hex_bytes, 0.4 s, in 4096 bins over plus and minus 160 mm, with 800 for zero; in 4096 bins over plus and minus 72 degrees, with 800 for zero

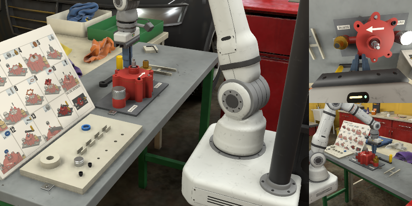R -89 475 1290, 0 100 1, -39 1 -92, 8. Camera 558, 1 44 90, 100 -1 0

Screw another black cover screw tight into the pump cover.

7F77FF7F48067F984CFFF
